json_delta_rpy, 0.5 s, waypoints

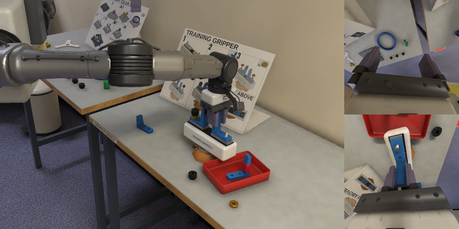R 640 -152 147, 0 0 -100, -83 -56 0, 21. L 392 453 341, 0 0 -100, 0 -100 0, 94. Base. Camera 432 -1179 745, 6 87 -49, 100 -6 2

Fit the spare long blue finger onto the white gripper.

{"right": {"position": {"x": 0.0, "y": -0.1, "z": 0.0}, "grip": 0.43}, "left": {"position": {"x": 0.0, "y": 0.0, "z": 0.1}}, "base": {"forward": 0.1, "left": 0.0, "turn_left": 0.0}}
